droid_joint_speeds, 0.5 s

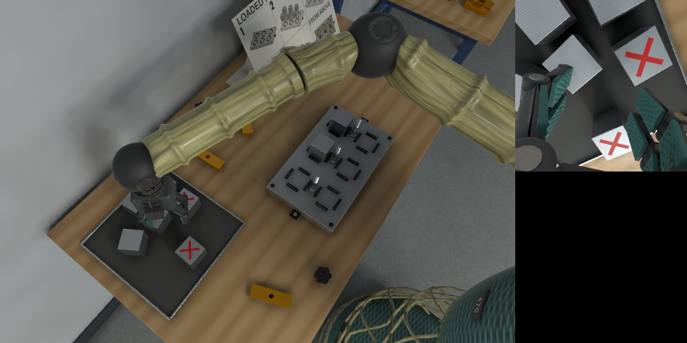R joints 99 8 73 74 -76 -79 113, 823 144 74, -1 -1 -100, -76 -64 2, 70. Torso joints 624. Base. Camera 497 288 855, 24 -40 -88, -84 -55 2

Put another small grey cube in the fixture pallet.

[-0.08, -0.39, 0.01, -0.61, 0.06, -0.07, 0.12, 0.38, 0.000, 0.000, 0.000, 0.000]
